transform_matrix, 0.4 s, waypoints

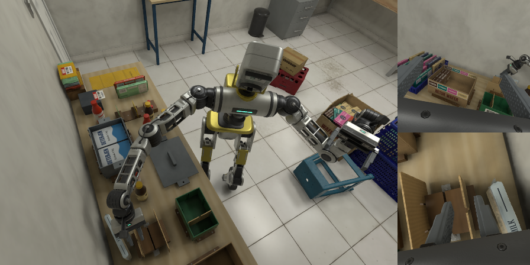R 653 -415 133, 43 26 -87, 50 -86 0, 30. L 421 266 497, 76 -65 -7, -65 -76 -5, 110. Base. Camera 800 -252 1067, -59 5 -81, -5 99 9
right matrix: 0.748 0.505 0.431 0.653 0.435 -0.863 0.257 -0.415 0.502 -0.005 -0.865 0.133; gripper: 0.030
left matrix: 0.018 -0.650 0.760 0.421 -0.087 -0.758 -0.646 0.266 0.996 -0.054 -0.070 0.497; gripper: 0.110
base: 0.000 0.000 0.000

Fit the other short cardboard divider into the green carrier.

right matrix: 0.747 0.509 0.429 0.653 0.438 -0.861 0.259 -0.414 0.501 -0.006 -0.866 0.085
